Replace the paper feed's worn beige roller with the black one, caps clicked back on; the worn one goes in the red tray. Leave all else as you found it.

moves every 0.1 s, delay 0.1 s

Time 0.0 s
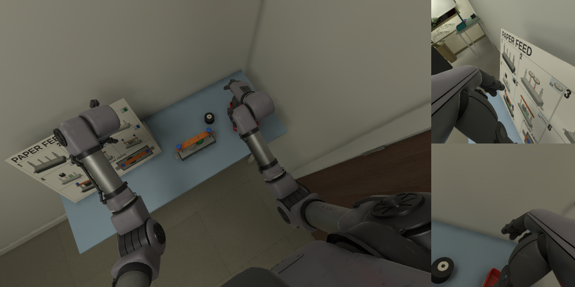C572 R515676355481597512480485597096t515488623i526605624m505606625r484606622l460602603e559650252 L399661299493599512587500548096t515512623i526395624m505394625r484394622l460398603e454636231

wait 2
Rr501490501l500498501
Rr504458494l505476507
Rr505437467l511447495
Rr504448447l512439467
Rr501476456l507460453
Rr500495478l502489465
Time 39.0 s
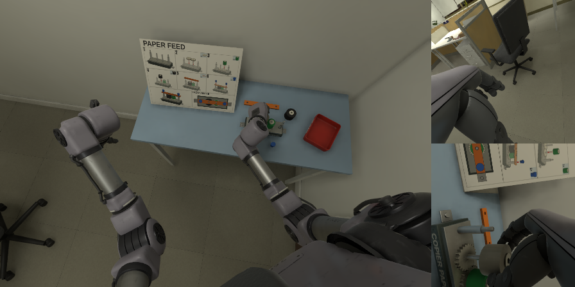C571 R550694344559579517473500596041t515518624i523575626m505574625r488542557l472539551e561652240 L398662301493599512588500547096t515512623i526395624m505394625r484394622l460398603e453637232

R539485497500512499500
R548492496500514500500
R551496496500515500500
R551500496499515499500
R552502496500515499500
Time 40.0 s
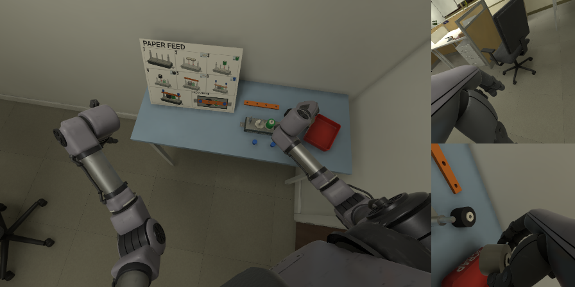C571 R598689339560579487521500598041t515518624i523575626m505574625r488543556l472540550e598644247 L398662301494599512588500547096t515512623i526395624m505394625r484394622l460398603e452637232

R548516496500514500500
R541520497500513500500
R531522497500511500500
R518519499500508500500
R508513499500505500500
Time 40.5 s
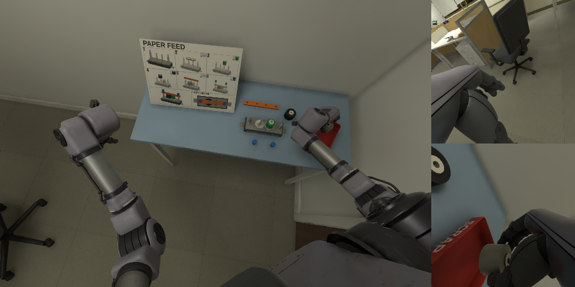C571 R621699336555579473544500590041t515518624i523575626m505574625r488543556l472540550e608638252 L398662301493599512588500547096t515512623i526395624m505394625r484394622l460398603e452637232

R502507500
hold
hold
hold
hold
R500505501
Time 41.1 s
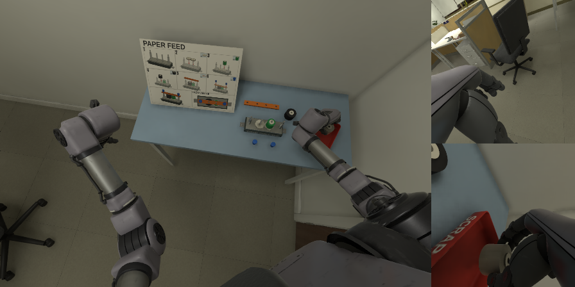C571 R623702336554579470548500588041t515518624i523575626m505574625r488543556l472540550e606638253 L398662301493599512588500547096t515512623i526395624m505394625r484394622l460398603e453637232

R501512502
R501520501
R501524500
R500521500
R499514500t500513498i500493499m500494499
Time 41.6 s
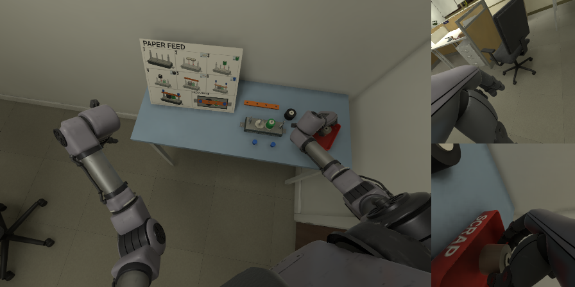C571 R623710336554579470548500587041t515518624i523575626m505574625r488543556l472540550e601641255 L398662301493599512588500547096t515512623i526395624m505394625r484394622l460398603e453637232

R499506500t500504500i500498500m500498500
Rt500499500i500501500m500501500
hold
Rt501500500i500501500m500501500
Rt501500500i500501500m500501500
Rt500497500i500503500m500503500
Rt500493500i501507500m500507500r500499503l500499503
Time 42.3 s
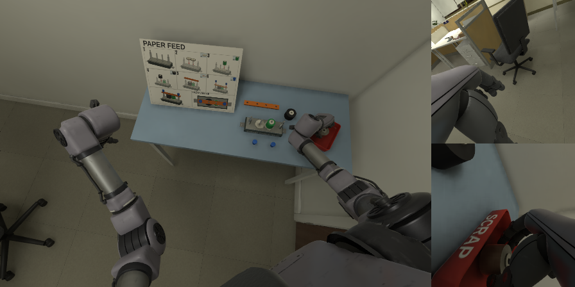C571 R623714336554579470548500588045t515516624i523577626m505576626r488543556l472540550e599642255 L398662301493599512588500547096t515512623i526395624m505394625r484394622l460398603e453637232

Rt500492500i501508500m500508500r500499505l501498505
Rt500495500r500499505l501497506
Ri500502500r500499506l500498505
Rr500499505l500500504
Rr500499504
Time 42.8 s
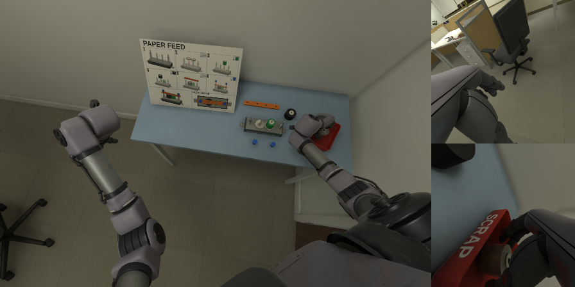C571 R623714336554579470548500588061t515509624i524585626m505584626r488541561l473537557e599642255 L398662301493599512588500547096t515512623i526395624m505394625r484394622l460398603e453637232

Rl500500502
hold
Rr500500501
hold
R500499500
R500495500
R500489501t500499500i500501500m500501500
R498480502
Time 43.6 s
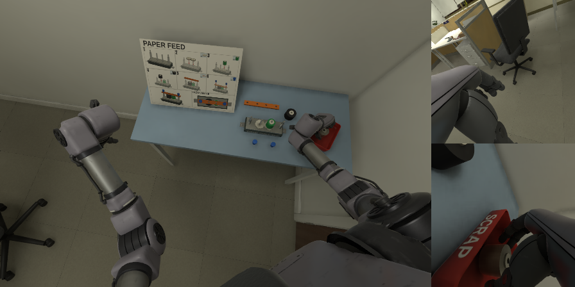C571 R623713336554579470548500588061t515508624i524585626m505585626r489540566l473537560e599642255 L398662301493599512588500547096t515512623i526395624m505394625r484394622l460398603e453637232

R493473505
R480475514
R468482523
R459489528
R458494528
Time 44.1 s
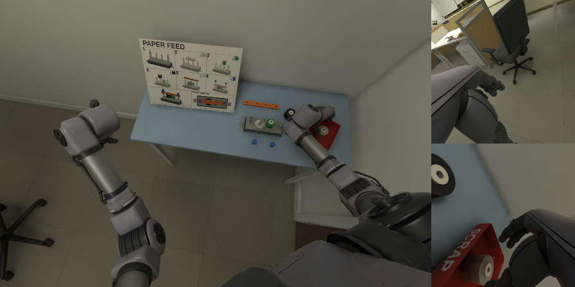C572 R620702344554579471548500588063t515508624i524585626m505585626r489540566l473537560e602642260 L402662302493599512588500548096t515512623i526395624m505394625r484394622l460398603e457637233

R458497527
R459500527
R464504524
R470507520
R483509511
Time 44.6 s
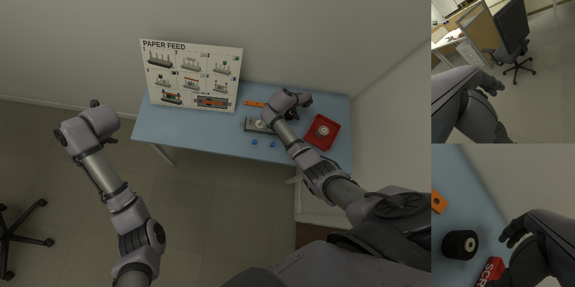C571 R594701357554579470548500587063t515508624i524586626m505585626r489540566l473537560e575645272 L398662301493599512588500547096t515512623i526395624m505394625r484394622l460398603e453637232

R493510504
R499507501
hold
hold
hold
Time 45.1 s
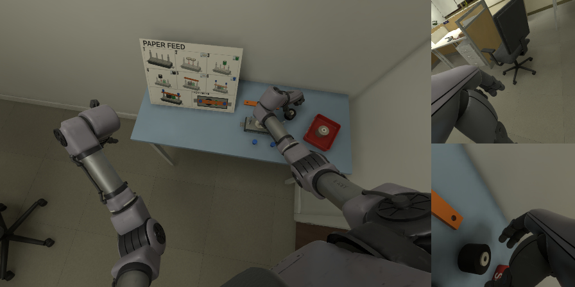C571 R589704360554579470548500588063t515508624i524586626m505585626r489540566l473537560e569644276 L398662301493599512588500547096t515512623i526395624m505394625r484394622l460398603e453637232

R501505499
R500511499
R500517499
R500520499
R500518499
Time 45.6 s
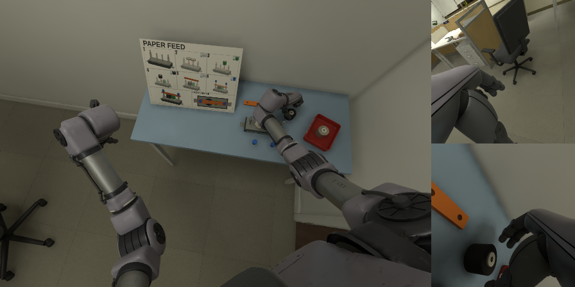C571 R589709360554579470548500588063t515508624i524586626m505585626r489540566l473537560e567644277 L398662301493599512588500547096t515512623i526395624m505394625r484394622l460398603e453637232

R500514500
R500508500
hold
R500500500
Rt500502500i500499500m500498500
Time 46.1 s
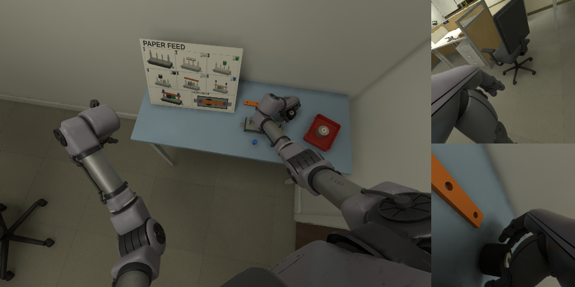C571 R589715359554579470548500588063t515508624i524586626m505585626r489540566l473537560e565643279 L398662301493599512588500547096t515512623i526395624m505394625r484394622l460398603e453637232

Rt500505500i500496500m500495500
hold
Rt500505500i500496500m500495500
Rt500504500i500496500m500495500
Rt500504500i500495500m500494500
Rt500504500i500495500m500494500
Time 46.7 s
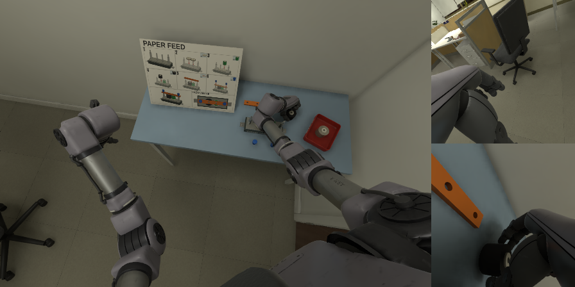C571 R589715359554579470548500588051t515514624i524581626m505579626r489540566l473537560e565643279 L398662301493599512588500547096t515512623i526395624m505394625r484394622l460398603e453637232

Rt500504500i500495500m500494500
Rt500504500i499494500m500500499
Rt499500500i500499500m500498500
Rt500507499i500497499m500496499r500500499l500500499
Rt501514498i500494499m500492498r500500497l500500497
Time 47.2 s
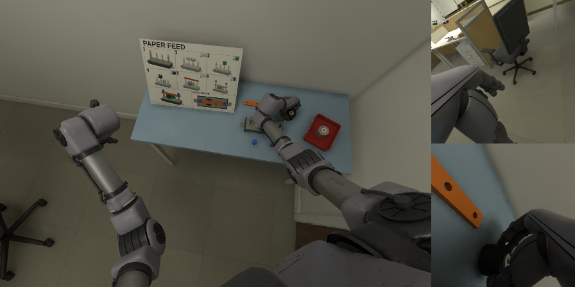C571 R589715359554579470548500588044t515516625i523575626m505575625r489540566l473537560e565643279 L398662301493599512588500547096t515512623i526395624m505394625r484394622l460398603e453637232

Rt502519497i499491498m500490497
Rr500500497
Ri499490498m500490497r500500497l500500498
Rt501518496l500500498
Rr500500497l500500498
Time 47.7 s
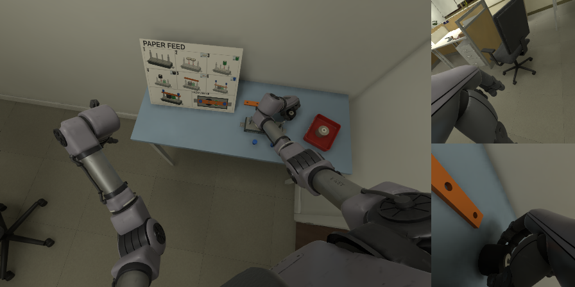C571 R589715359554579470548500588041t515517625i523574625m505573625r489540562l473537556e565643279 L398662301493599512588500547096t515512623i526395624m505394625r484394622l460398603e453637232

R500499500r500500497l500500498
R500495500
R499489500500499500500r500501497l500501498
R497482499500494500500
R493476497500489499500
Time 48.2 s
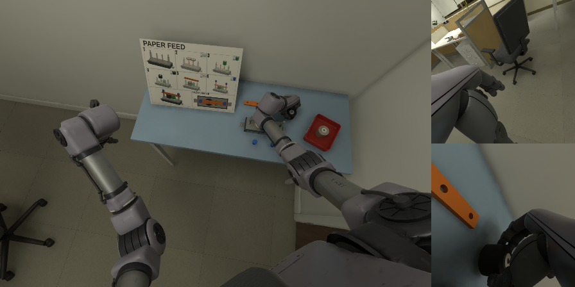C571 R589711359554579471547500588041t515517624i523574625m505573625r488541557l473538553e566644277 L398662301493599512588500547096t515512623i526395624m505394625r484394622l460398603e453637232

R486472493500486499500t502518497r500501499l500501499
R478470490500484500500
R472472488500483500500
R469476486499483500500r500501500l500501499
R466480485499482500500
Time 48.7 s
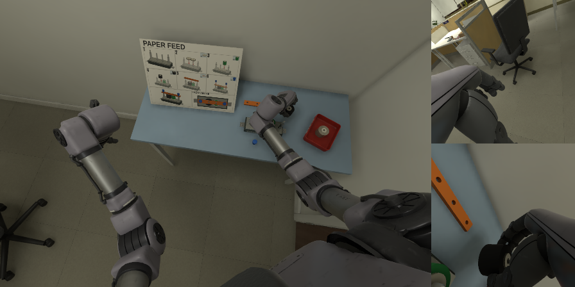C571 R578697355560579488520500598041t515517624i523574625m505573625r488542556l473539552e572648263 L398662301494599512588500547096t515512623i526395624m505394625r484394622l460398603e452637232

R466483485500482500500
R465486485500483500500
R465489485500483500500
R465492486500484500500
R468496486500485500500
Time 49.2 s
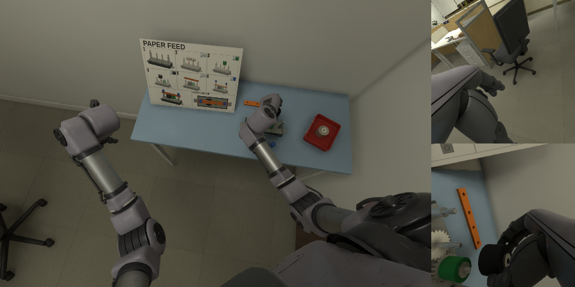C571 R560688348561579508487500599041t515517624i523574625m505573625r488543556l472540551e567652248 L398662301493599512588500547096t515512623i526395624m505394625r484394622l460398603e453637232

R476502490500489500500
R486507494500493500500
R494510497500496500500
R498510499
R500506500
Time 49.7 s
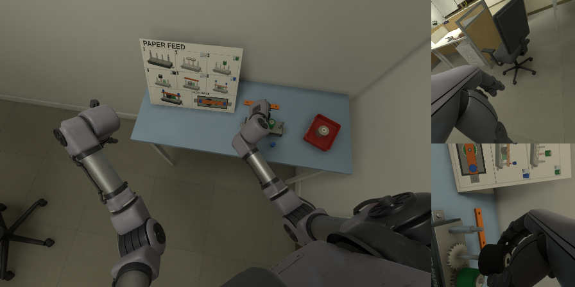C571 R550691345560578517473500596041t515517624i523574625m505573625r488543556l472540551e561652240 L398662301493599512588500547096t515512623i526395624m505394625r484394622l460398603e453637232

R500502501500500501500
R500500500
hold
hold
R500500500498500501500
R500501500497500502500
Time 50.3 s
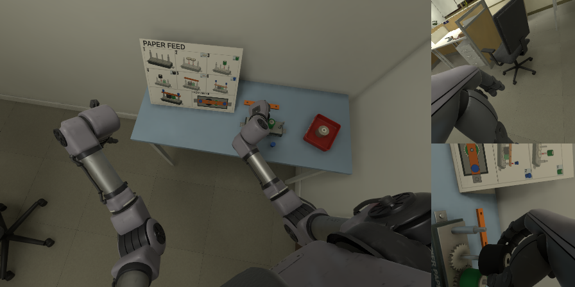C571 R550692345559579517472500596041t515517624i523574625m505573625r488543556l472540551e561652240 L398662301493599512588500547096t515512623i526395624m505394625r484394622l460398603e453637232

R500502501498500502500
R500504500
R500505500
R500504500
R500503500
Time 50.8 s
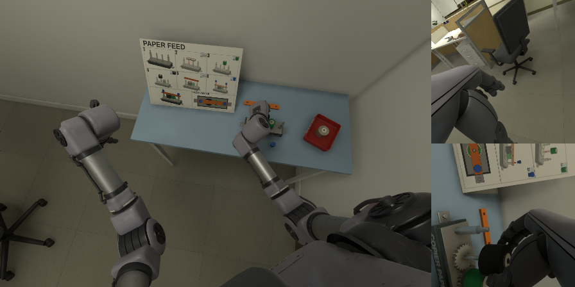C571 R550694345557581515472502596041t515517624i523574625m505573625r488543556l472540551e562652241 L398662301493599512588500547096t515512623i526395624m505394625r484394622l460398603e453637232

hold
hold
hold
R500503500
R500508500
R500514500
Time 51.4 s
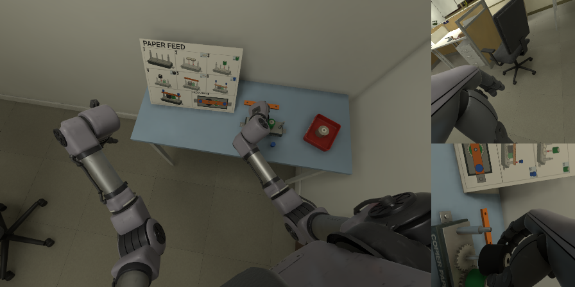C571 R550695345557581515472502596041t515517624i523574625m505573625r488543556l472540551e562652241 L398662301493599512588500547096t515512623i526395624m505394625r484394622l460398603e453637232

R500519500
R500518499
R500515499
R500511499
R500508500
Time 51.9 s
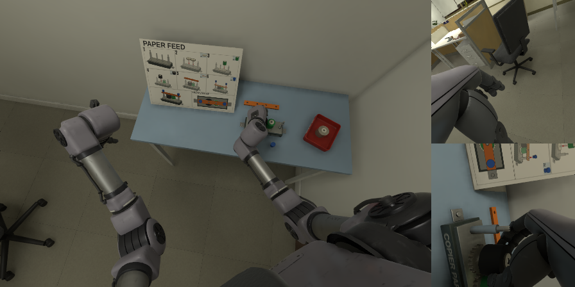C571 R550703345557581515473502596041t515517624i523574625m505573625r488543556l472540551e562652242 L398662301493599512588500547096t515512623i526395624m505394625r484394622l460398603e453637232

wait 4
Rt501510499i500496500m500496499
Rt500501500i500499500m500499500
Rt500499500i500501500m500501500
hold
Rt500499500i500501500m500501500
Ri500501500m500501500
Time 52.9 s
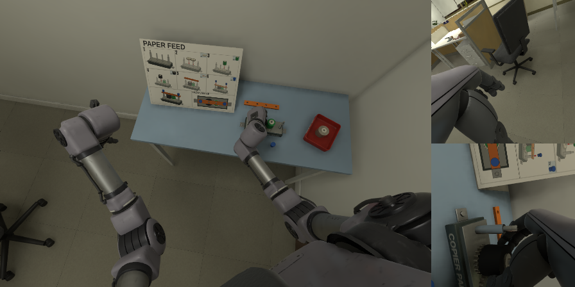C571 R550705345557581515472502596046t515515624i523576625m505575625r488543556l472540551e562652242 L398662301493599512588500547096t515512623i526395624m505394625r484394622l460398603e453637232

Rt500495500i500505500m500505500
Rt500493500i501509500m500511500r500498504l500499504
Rm500509500r500497506l501498505
R500500500t500497500r500497507l501498506
Ri500501500r500499506l500499504
Rl500500503
